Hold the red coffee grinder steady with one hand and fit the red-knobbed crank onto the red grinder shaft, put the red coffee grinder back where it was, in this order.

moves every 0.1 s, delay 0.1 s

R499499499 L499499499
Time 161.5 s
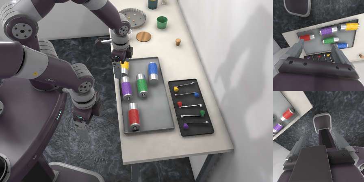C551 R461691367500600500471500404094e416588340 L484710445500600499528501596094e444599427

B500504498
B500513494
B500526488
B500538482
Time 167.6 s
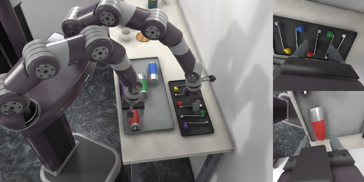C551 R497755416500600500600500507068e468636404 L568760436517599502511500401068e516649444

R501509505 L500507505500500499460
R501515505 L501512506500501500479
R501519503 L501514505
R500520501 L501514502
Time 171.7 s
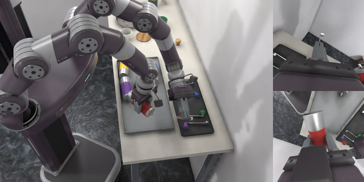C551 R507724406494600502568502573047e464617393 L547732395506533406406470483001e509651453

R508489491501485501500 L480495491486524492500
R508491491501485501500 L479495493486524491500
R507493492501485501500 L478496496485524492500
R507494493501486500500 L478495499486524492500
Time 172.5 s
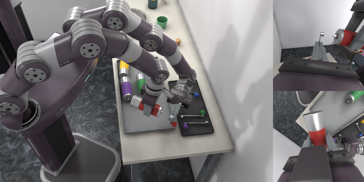C551 R513720401492600501541502591047e466618390 L534729394460506409409491539001e514672452

hold
L499499499500500500500
hold
hold
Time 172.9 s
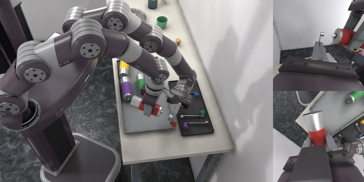C551 R513720401492600501541502591047e466618390 L534729394460506409409491540001e514673452

L492496503
L486494507
L486495507
L490497504
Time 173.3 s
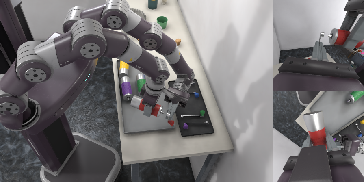C551 R513720401492600501541502591047e466618390 L530728396460506408408491539001e513669454

L494499501
L497499500
hold
hold
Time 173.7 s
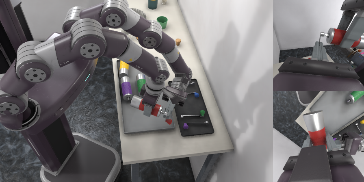C551 R513720401492600501541502591047e466619390 L529728397460506409409491540001e513668454

hold
L497499500
L496499500
L495499501
L494499501
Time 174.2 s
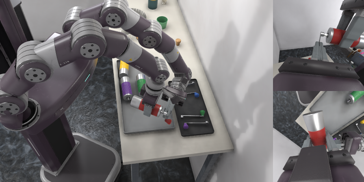C551 R513720401492600501541502591047e466619390 L528728397460506409409491540001e513668454

L494498502
L493498502
L493498502
L493498502
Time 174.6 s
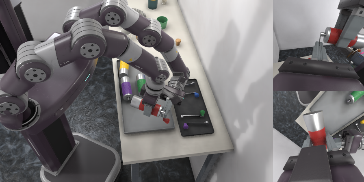C551 R513720401491600502541502591047e466618390 L526728398460506408408491539001e512667454

R499498499500500500500 L495498501500501500500
hold
L498499500
L499499499
